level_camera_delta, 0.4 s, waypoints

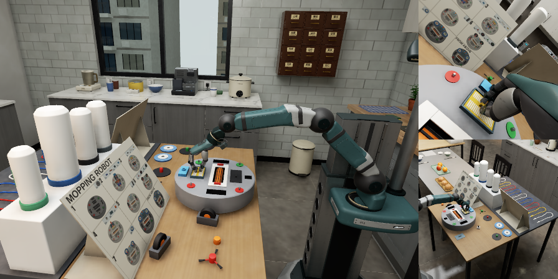R -34 534 997, 0 100 0, -99 0 11, 1, tips 15 40 124, 23 56 125, 6 56 125. Base. Camera 1495, 1 37 93, 100 -2 0

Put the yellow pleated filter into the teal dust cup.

R500505500500500500502t500498500i500503500m500502500 B500500500
